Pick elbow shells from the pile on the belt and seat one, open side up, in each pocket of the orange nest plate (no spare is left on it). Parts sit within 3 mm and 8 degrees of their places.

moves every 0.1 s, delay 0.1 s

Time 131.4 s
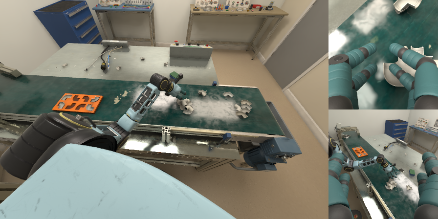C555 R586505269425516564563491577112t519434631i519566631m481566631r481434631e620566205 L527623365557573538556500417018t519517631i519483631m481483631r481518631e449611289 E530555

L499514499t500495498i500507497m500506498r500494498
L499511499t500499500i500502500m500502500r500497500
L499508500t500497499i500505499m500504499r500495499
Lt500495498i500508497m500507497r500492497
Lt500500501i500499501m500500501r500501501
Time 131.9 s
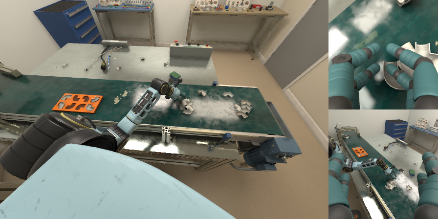C555 R586505269425516564563491577112t519434631i519566631m481566631r481434631e620566205 L527630365557572539556500417007t519512631i519489630m481488630r481512630e448612287 E530555

Lt500502501
hold
Li500497501r500502501
hold
Lt500495500i500505500m500505500r500495500
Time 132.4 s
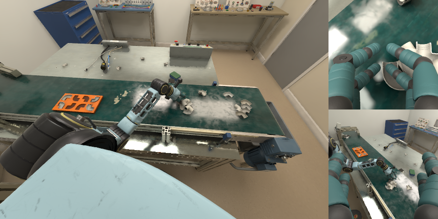C555 R586505269425516564563491577112t519434631i519566631m481566631r481434631e620566205 L527631365557572539556500417008t519512631i519489631m481488631r481512631e448612287 E530555

hold
Lt500495500m500506500r500495500
Lt500495500i500505500m500505500r500495500
L499498499t500498499i500504498m500505498r500495498
L499488499t500495497i500509495m500509495r500491495
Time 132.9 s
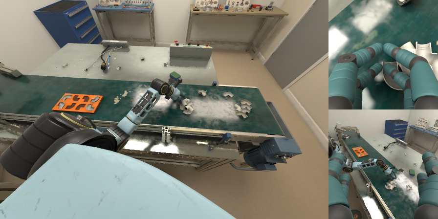C555 R586505269425516564563491577112t519434631i519566631m481566631r481434631e620566205 L527630365557572539556500417000t519507631i519493632m481492632r481508632e449612287 E530555

L497476499500499500500t500496497i500507495m500508495r500492495
L491465499500494500500t500499499i500503498m500504498r500496498
L481460498500488500500
L461463495500480500500
L440470494500473500500
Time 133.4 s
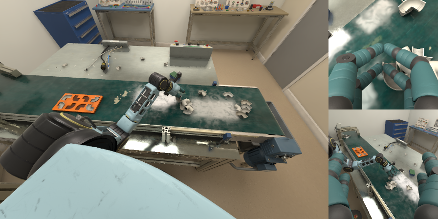C555 R586505269424516564563491577112t519434631i519566631m481566631r481434631e620566205 L523619365554572543563500422000t519507630i519494630m481493631r481507631e449611288 E530555

L424481495500469500500m500504498
L416490499500467500500r500496498
L414497505500467500500e477504474
L413499510500466501500e480502479
L413500513500466501500e485501484
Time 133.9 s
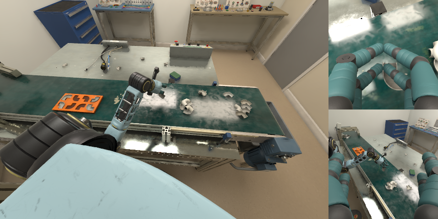C555 R587504269424516564563491577112t519434631i519566631m481566631r481434631e620566205 L492612365531572562590499457000t519507630i519494630m481493631r481507631e440614278 E530555

L413500513500466501500e490500487
L412500511500466501500e492500489
L411501506500466501500e494500491
L411500501500466501500e495500491
L412501495500466501500e495500492
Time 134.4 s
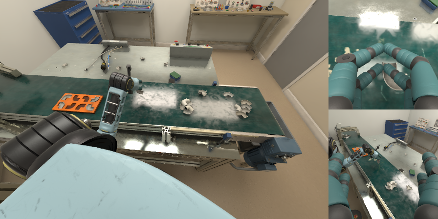C555 R587504269424516564563491577112t519434631i519566631m481566631r481434631e620566205 L458612370502572569600499498000t519507630i519494630m481493631r481507631e435614271 E530555

L412500489500466501500e496499492
L413501484499465501500e496499493
L414501478499465501500e497499493
L416501473500465501500e497500493
L418503468500466501500e497500492
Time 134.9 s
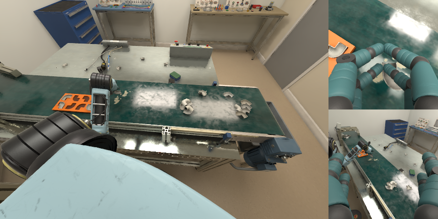C555 R587505269425516564563491577112t519434631i519566631m481566631r481434631e620566205 L422612366470573562589498545000t519507630i519494630m481493631r481507631e433614268 E530555

L419504465500466501500e496500494
L419506465499466501500e495499498
L418508466499466501500e493497505
L417509472499466501500e490495513
L417510477499466501500e486493521
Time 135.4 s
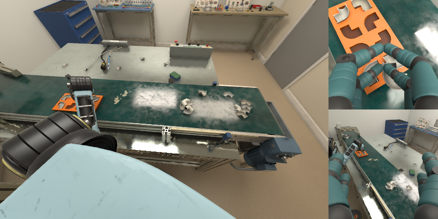C555 R587504269425516564563491577112t519434631i519566631m481566631r481434631e620566205 L384615351443573538554499584000t519507630i519494630m481493631r481507631e432614266 E530555

L422510483500468501500e483490526
L430508487500472501500e482488527
L444506490500478501500e484488523
L459504492500484501500e487490518
L476502495500490501500
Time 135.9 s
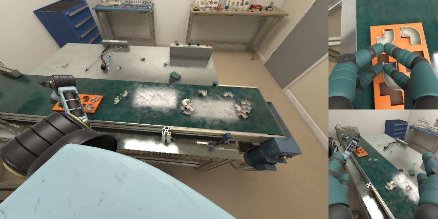C555 R587504269425516564563491577112t519434631i519566631m481566631r481434631e621566205 L354619344433573512516499599000t519507630i519494630m481493631r481507631e425609275 E530555

hold
hold
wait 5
L500499498
hold
hold
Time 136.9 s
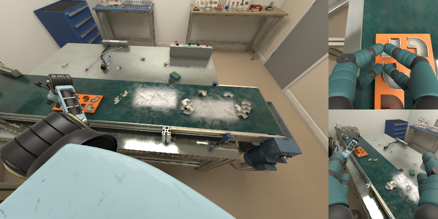C555 R587504269425516564563491577112t519434631i519566631m481566631r481434631e621566205 L350619344431572507510499599000t519507630i519494630m481493631r481507631e423608278 E530555

hold
L500504499500499500500
L500508499500498500500
L501512500500497500500
L501514500500497500500
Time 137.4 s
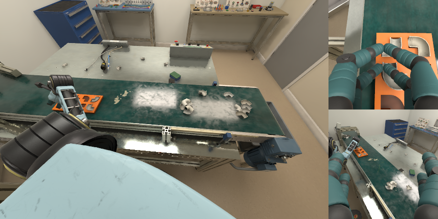C555 R587504269425516564563491577112t519434631i519566631m481566631r481434631e621566205 L350620344431572507509500600000t519507630i519494630m481493631r481507631e424608278 E530555

L501515500
L500514499
L500511498
L500508499
L500504499
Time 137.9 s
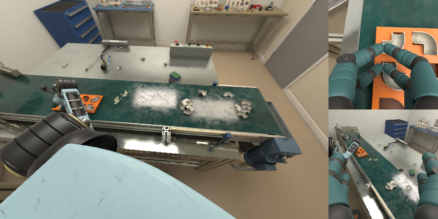C555 R587504269425516564563491577112t519434631i519566631m481566631r481434631e621566205 L350626344431572505507500600000t519507630i519494630m481493631r481507631e425609278 E530555

hold
hold
hold
Lt500500499i500501499m500502499r500498499
L500497499t500505500i500495500m500496500r500504500
L500487499t500511501i500488501m500489501r500511501
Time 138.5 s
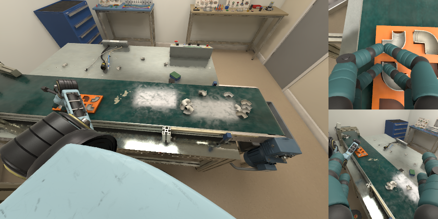C555 R587504269425516564563491577112t519434631i519566631m481566631r481434631e621566205 L350627344431572505507500600000t519508630i519494630m481492631r481507630e426609278 E530555

L504475500500501500500t500513501i500486501m500487500r500513500e494497502
L518466504500504500500
L536463508500508501500m500494500r500506500
L556471514500511501500
L570481517500512500500e518508497
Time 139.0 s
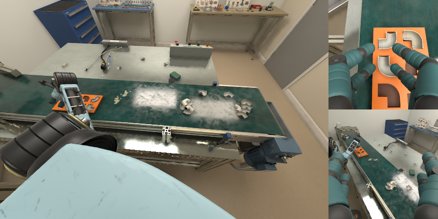C555 R587504269425516564563491577112t519434631i519566631m481566631r481434631e621566205 L358616346431572509513500599025t519521631i519480631m481479631r481520631e425609278 E530555

L577491519500513500500
L580496521500513500500
L580499522500513500500e523506502
L580500524500513499500e526505506
L580501525500513499500e536505511
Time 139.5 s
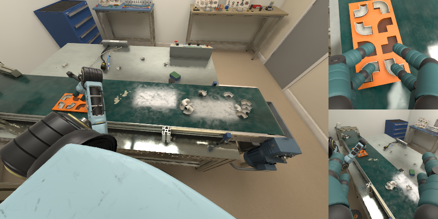C555 R587504269425516564563491577112t519434631i519566631m481566631r481434631e620566205 L390612355433571522531500595026t519521631i519479631m481479631r481520631e434612277 E530555

L580501527500513499500e547504513
L581500526500513500500e550502513
L581499524500514500500
L582499520500514500500e546497506
L582499517501514500500e546496503
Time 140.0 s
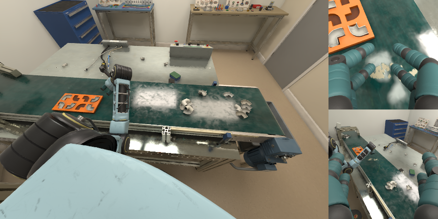C555 R586504269425516564563491577112t519434631i519566631m481566631r481434631e620566205 L424613366438571534548501588026t519521631i519479631m481479631r481520631e451613282 E530555

L582500515501513500500e542494503
L582499514501513500500e535493504
L582500514501513500500e531491507
L581500515500514499500e530488509
L581500517500514499500e530486512
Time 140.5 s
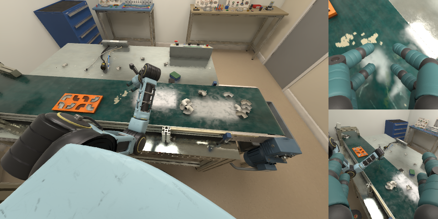C555 R586504269425516564563491577112t519434631i519566631m481566631r481434631e620566205 L459612373445570545564500577026t519521631i519479631m481479631r481520631e467611284 E530555

L581500518500514499500
L581500519501514499500
L580500520501514499500
L580501520501514499500e527474521
L579501519500513499500e527469523
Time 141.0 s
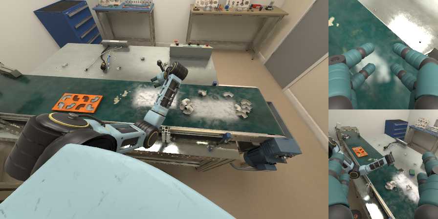C555 R586504269425516564563491577112t519434631i519566631m481566631r481434631e620566205 L494612381454570555577501563026t519521631i519479631m481479631r481520631e480604289 E530555

L573501518500512499500
L565501516500512499500
L551501512501510499500
L536501508501507499500
L519500505500504498500
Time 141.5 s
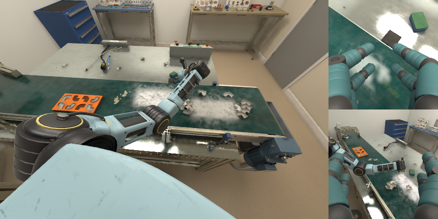C555 R586505269425516564563491577112t519434631i519566631m481566631r481434631e620566205 L521613387462569561586501552026t519521631i519479631m481479631r481520631e491590297 E530555

L508500502
hold
L499500500500501499500
hold
hold
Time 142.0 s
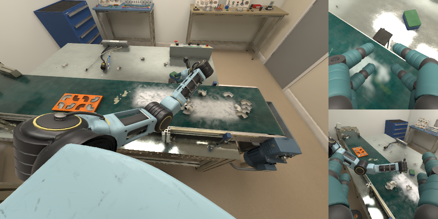C555 R586504269425516564563491577112t519434631i519566631m481566631r481434631e620566205 L527613389465570563588500548026t519521631i519479631m481479631r481520631e494587299 E530555

L498500499 B501498500
B503492500
B506483500
B509474500
B512466500
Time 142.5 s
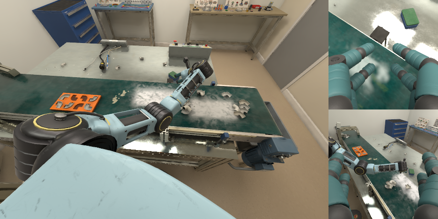C555 R586504269425516564563491577112t519434631i519566631m481566631r481434631e622566204 L527613389466570563588499548026t519521631i519479631m481479631r481520631e495587298 E530555

B515459500
B518453500
B520448501
B521444501
B521441500
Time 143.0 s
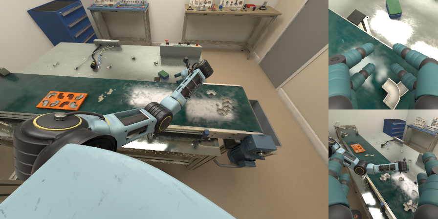C555 R586504269425516564563491577112t519434631i519566631m481566631r481434631e617566205 L527613389466570563588500548026t519521631i519479631m481479631r481520631e491587299 E530555

B522439500
B522439500
B522441500
B521443500
B519447500
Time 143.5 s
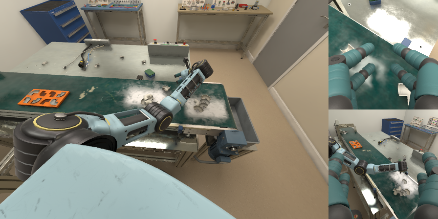C555 R586505269424516564563491577112t519434631i519566631m481566631r481434631e619566205 L526613389466570563588500548026t519521631i519479631m481479631r481520631e493587299 E530555

B517453500
B515459500
B513466501
B510474501
B506483500
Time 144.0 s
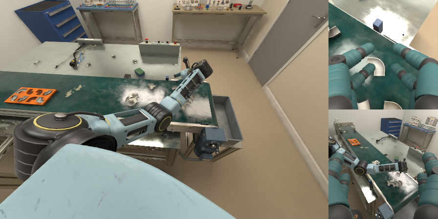C555 R586505269424516564563491577112t519434631i519566631m481566631r481434631e617566205 L526613389465570563588500548026t519521631i519479631m481479631r481520631e491587299 E530555

B503492500
hold
hold
hold
hold
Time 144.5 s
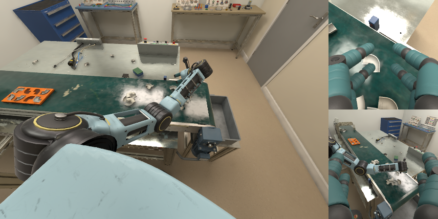C555 R586504269425516564563491577112t519434631i519566631m481566631r481434631e620566205 L526613389466570563588500548026t519521631i519479631m481479631r481520631e494587299 E530555

hold
hold
hold
hold
hold
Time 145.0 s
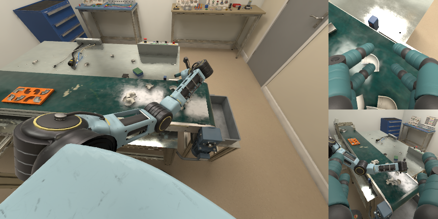C555 R586504269424516564563491577112t519434631i519566631m481566631r481434631e620566205 L526613389466570563588500548026t519521631i519479631m481479631r481520631e493587299 E530555

hold
hold
L497506500t500495500i500505500m500505500r500495500
L495514501
L492524502t500495500i500505500m500505500
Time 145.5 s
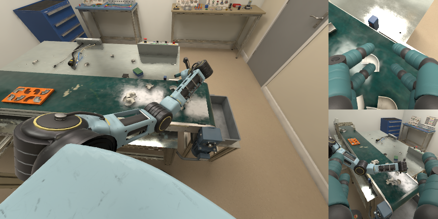C555 R586504269424516564563491577112t519434631i519566631m481566631r481434631e620566205 L526613389466570563588500548025t519521631i519480631m481479631r481520631e493587299 E530555

L491530502t500495500i500505500m500505500r500495500
L490531502t500498499i500502499m500503499r500498499
L491528502500500500500t500495498i500507497m500508497r500493497
L493522501t500499499i500502499m500502499r500498499
L495517500t500496499i500506498m500506498r500494498
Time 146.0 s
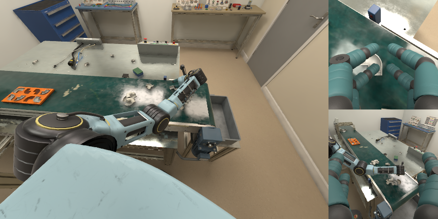C555 R586504268425516564563491577112t519434631i519566631m481566631r481434631e620566205 L523626390465570563587500548009t519513630i519488630m481488630r481512630e491590298 E530555

L497511500t500494498i500509497m500508497r500491497
L498508500t500493498i500510497m500510497r500490497
Lt500504502i500495502m500495502r500505502
Lt500502502i500498502m500498502r500502502
L498501499t500504502i500494503m500490504r500509504
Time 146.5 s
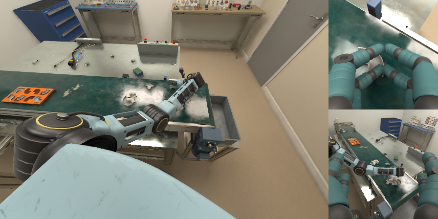C555 R586504269425516564563491577112t519434631i519566631m481566631r481434631e620566205 L523630390465570563588500548002t519510630i519492629m481494628r481507628e490590299 E530555

Lm500492503r500505502
hold
Lm500496502r500501501
Lt500496500i500504500m500503501r500495500
Lm500505500r500495500
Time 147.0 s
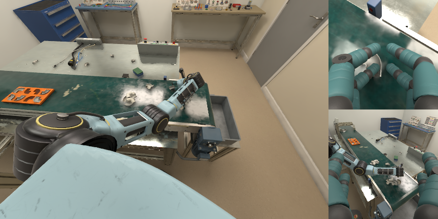C555 R586504269424516564563491577112t519434631i519566631m481566631r481434631e620566205 L523630390465570563588500548008t519512631i519488631m481487631r481513631e490590299 E530555

Lt500495500i500505500m500506500r500494500
Lt500495500i500505500m500507499r500495500
L499498500t500496500m500507499r500496500
L499488500t500498499i500504498m500506497r500496498
L497476500r500496497
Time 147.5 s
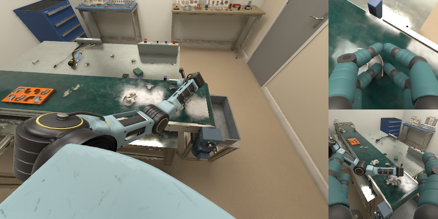C555 R586504269425516564563491577112t519434631i519566631m481566631r481434631e620566205 L523630390465570563588500548000t519507631i519493631m481490632r481507632e491590299 E530555

L486461497500496500500m500505497
L470454493500493500500
L449459489500490500500
L431472485500488500500
L420485484500487501500
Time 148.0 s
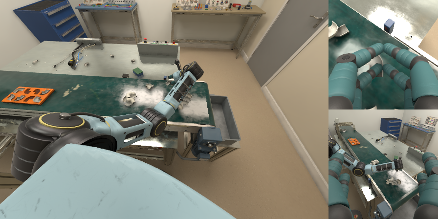C555 R586504268424516564563491577112t519434631i519566631m481566631r481434631e620566205 L512615388462570560584499554000t519507631i519494630m481492631r481507630e488594297 E530555

L415494483500486501500
L414498482500486501500e465525488
L413499482500486501500e464522489
L413500482500486501500e465519489
L413500482500486501500e467516490
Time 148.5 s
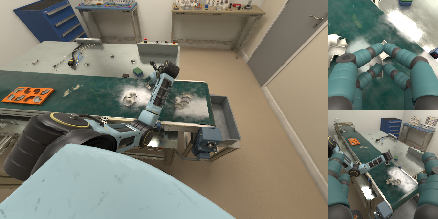C555 R586504269424516564563491577112t519434631i519566631m481566631r481434631e620566205 L478612381452570552573499569000t519507631i519494630m481492631r481507630e475605290 E530555

L414500482500485501500e467513491
L414500482500486502500
L414500482500486501500
L414500481499486501500
L414499481499486501500
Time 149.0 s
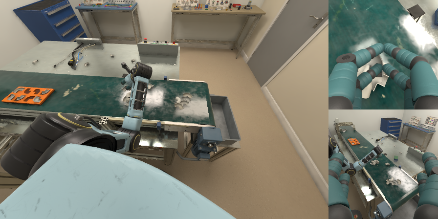C555 R586504269424516564563491577112t519434631i519566631m481566631r481434631e620566205 L442613374442570542558499581000t519507631i519494630m481492631r481507630e461611286 E530555

L414499482500486501500e469503497
L414499482500486501500e469501498
L414499482500486501500e469499500
L414499481500487501500e471498502
L415500481500487501500e471496503
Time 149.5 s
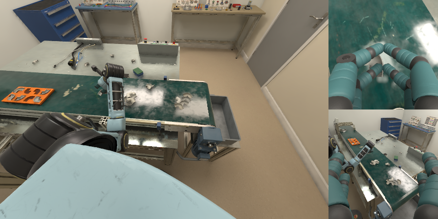C555 R587505269424516564563491577112t519434631i519566631m481566631r481434631e620566205 L410613367436570531543500590000t519507631i519494630m481492631r481506630e449613284 E530555

L415500481500487501500e470494505
L415500481500486500500e469491507
L415501481500487500500e468489509
L416500482500487500500e468487511
L421500482501488501500e469486511
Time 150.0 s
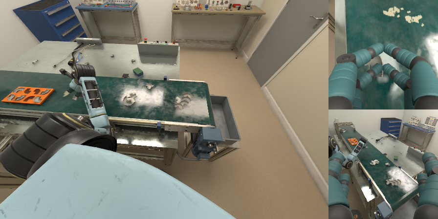C555 R587505269424516564563491577112t519434631i519566631m481566631r481434631e620566205 L375613359431570518525500597000t519507631i519494630m481492631r481506630e437610286 E530555

L430500484501489501500e472485510
L445500487501491501500
L460499490500494501500
L477499494500496501500
hold
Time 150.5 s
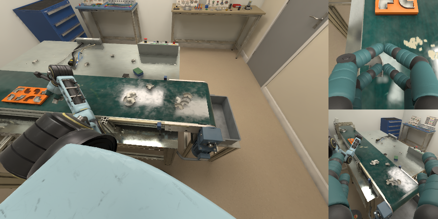C555 R587504269425516564563491577112t519434631i519566631m481566631r481434631e621566205 L348613354429570508511500599000t519507631i519494630m481492631r481506630e426604291 E530555

hold
hold
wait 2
B500501500
B499503500
B498504500
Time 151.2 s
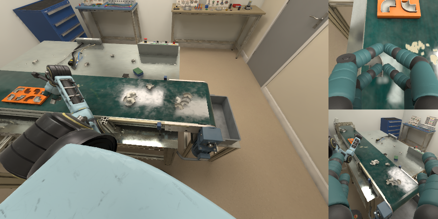C555 R587504269425516564563491577112t519434631i519566631m481566631r481434631e621566205 L345613353428570506509500600000t519507631i519494630m481492631r481506630e425603291 E530555

B498506500
B498507500
L499500499 B498508500
B497508500
B497509500
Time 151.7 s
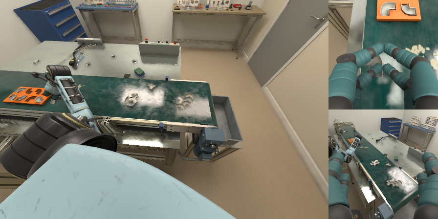C555 R587504269425516564563491577112t519434631i519566631m481566631r481434631e621566205 L345613353428570506509500600000t519507631i519494630m481492631r481506630e425603291 E530555

B497510500
B497510500
B497510500
B497509500
B497509500
